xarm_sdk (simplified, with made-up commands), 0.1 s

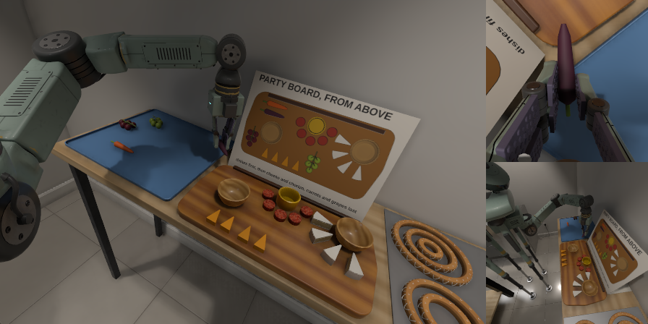R 635 -260 96, 0 0 -100, -49 87 0, 16. Base. Camera 83 -346 435, 81 1 -58, 13 -98 16
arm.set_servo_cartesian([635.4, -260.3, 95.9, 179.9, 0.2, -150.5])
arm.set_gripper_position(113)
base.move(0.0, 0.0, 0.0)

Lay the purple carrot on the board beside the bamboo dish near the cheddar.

arm.set_servo_cartesian([603.7, -279.4, 91.9, 179.9, -0.3, -137.0])
arm.set_gripper_position(76)
